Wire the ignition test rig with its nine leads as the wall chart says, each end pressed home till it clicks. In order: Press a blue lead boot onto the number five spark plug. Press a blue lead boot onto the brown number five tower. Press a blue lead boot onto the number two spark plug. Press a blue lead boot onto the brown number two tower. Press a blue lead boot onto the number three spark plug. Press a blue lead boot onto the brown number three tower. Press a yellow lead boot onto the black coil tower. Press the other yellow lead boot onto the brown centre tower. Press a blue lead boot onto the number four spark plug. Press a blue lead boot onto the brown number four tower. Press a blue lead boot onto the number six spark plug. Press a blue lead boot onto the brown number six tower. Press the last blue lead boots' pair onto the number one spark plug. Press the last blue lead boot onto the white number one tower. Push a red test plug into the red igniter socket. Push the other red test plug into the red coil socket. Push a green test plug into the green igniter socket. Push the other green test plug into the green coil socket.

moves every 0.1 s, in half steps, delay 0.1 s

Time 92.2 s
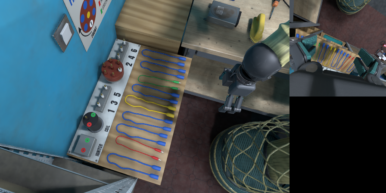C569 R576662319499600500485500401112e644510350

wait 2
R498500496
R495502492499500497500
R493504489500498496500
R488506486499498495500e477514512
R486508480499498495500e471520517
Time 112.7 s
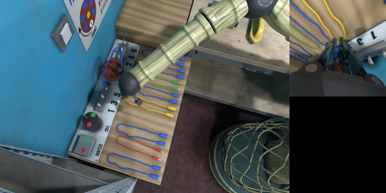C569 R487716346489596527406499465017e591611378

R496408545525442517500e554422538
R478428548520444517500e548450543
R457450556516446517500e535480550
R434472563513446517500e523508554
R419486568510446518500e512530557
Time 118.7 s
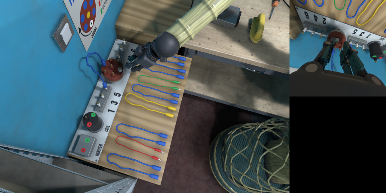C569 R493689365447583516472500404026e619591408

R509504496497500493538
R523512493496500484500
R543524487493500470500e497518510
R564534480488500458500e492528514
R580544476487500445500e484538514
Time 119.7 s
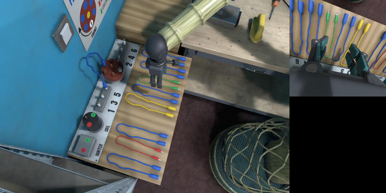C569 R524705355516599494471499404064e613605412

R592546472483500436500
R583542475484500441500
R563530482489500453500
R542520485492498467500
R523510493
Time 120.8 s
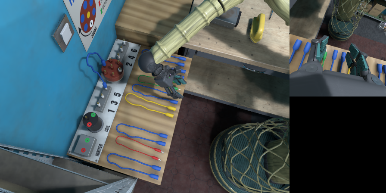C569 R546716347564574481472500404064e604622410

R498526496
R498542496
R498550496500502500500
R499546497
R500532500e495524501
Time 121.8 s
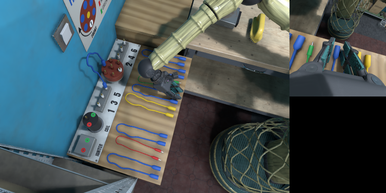C569 R545729347564574480470500405028e601630408

hold
hold
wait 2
R500500500500500500472
hold
hold
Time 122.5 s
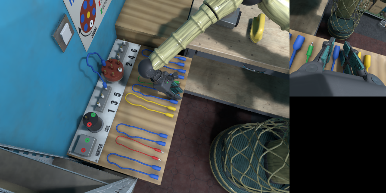C569 R545729347564574480470500405028e601630408

hold
R500496500
R500476500
R496454502501498505500
R479444508507492523500e522450511
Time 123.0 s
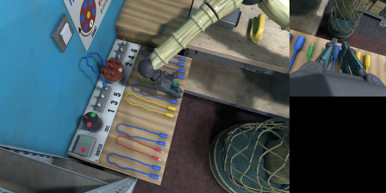C569 R545728347564574479470499405017e601629409

R462442517510488541500
R450446524511484556500
R447450526511480563500e550426526
R447452529510480565500e556438534
R445454532509480566500e562446540
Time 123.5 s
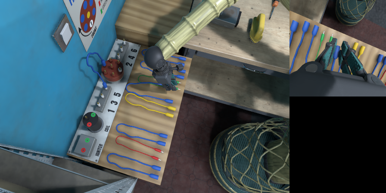C569 R536714352533594493482499402017e610612413

R444458534505480569500e565456547
R445458532502480567500e568468550
R447458533499482567500e569482556
R450456535497482566500e571494560
R458444535494482564500e575504565
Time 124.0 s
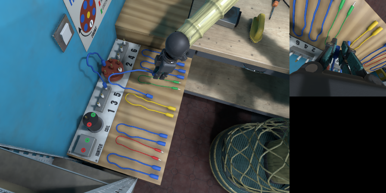C569 R521702361474597500500500400017e627602424

R465434538492482559500e577514566
R473434549493482550500e578528568
R475448560494484541500
R474484573495484527500
R474522578495486516500
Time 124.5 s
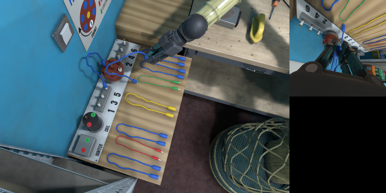C569 R512686374433573489517500401017e647606440

R470554561496492514500
R470570538494498517500
R468572522495500516500
R463562519497500512500
R452544518
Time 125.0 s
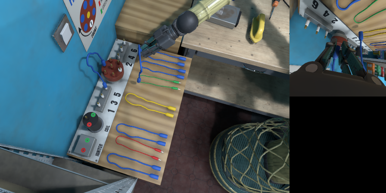C569 R504700388424562481524499403017e649619446

R446530516501500498500
R438514514502500492500e438462448
R435504514505502489500e438470448
R434498516505502489500e443496459
R437500515503502488500e452520471
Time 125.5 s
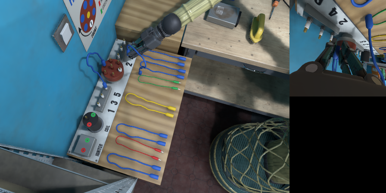C569 R489707393426564482524500403017e635618438

R448502513502500489500
R463500508501500494500
R480496502
R493496500
hold
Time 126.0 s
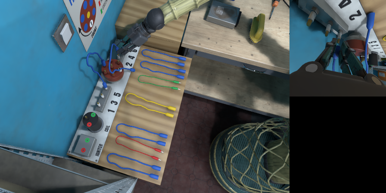C569 R477707397431570483523499403017e626624433

hold
hold
hold
hold
hold
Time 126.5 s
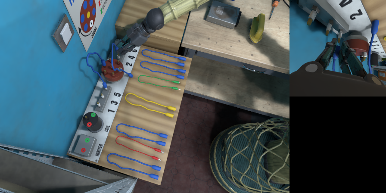C569 R477707397431570483523500403017e626624433

R501498498
R501496498
hold
hold
hold
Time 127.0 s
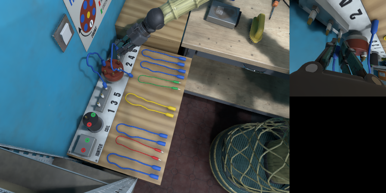C569 R477707397431570483523500403017e626623433

R499508497501500498500
R499516497503500499500
R499522497
R501526498
R502528501
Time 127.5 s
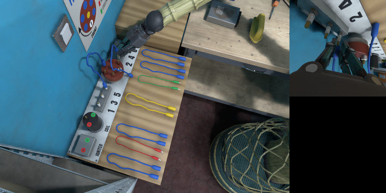C569 R477710396431570484523501403017e625624432

R501528498
R501530498
R501532498
R501532498
R501522498e492512498
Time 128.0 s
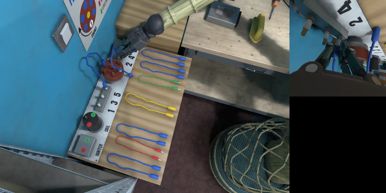C569 R477714397429568484523501403017e623625431

R501510498e496510500
R499498497e500502500
R499496497e497500498
R499494497e498500499
Re500500500
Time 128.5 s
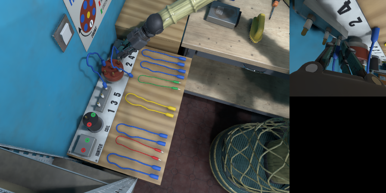C569 R477714397431570484523501403017e624625432

hold
hold
R499496497500500500510
hold
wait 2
R506498501
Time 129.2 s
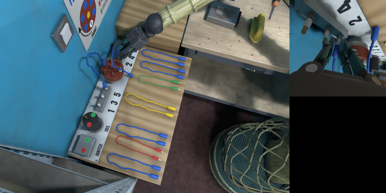C569 R477713396431570484523501403027e624625431

R517496503
R532488505
R550484507
R564474499501500498500e547462524
R571468480501500494500e545456518
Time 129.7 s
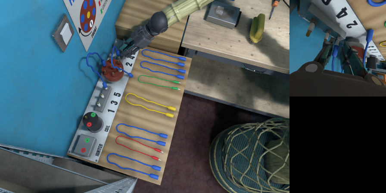C569 R483712398431570484523501403027e629621434

R573460460503500490500e540450511
R573456446505500489500e536446503
R565460446502500489500
R552468457501500491500
R533482473502500492500
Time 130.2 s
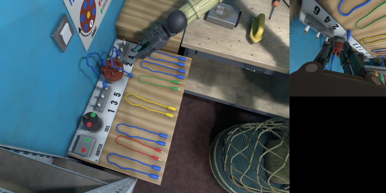C569 R502701387435575485523501403027e639608437

R513492487
hold
hold
R501500498
hold
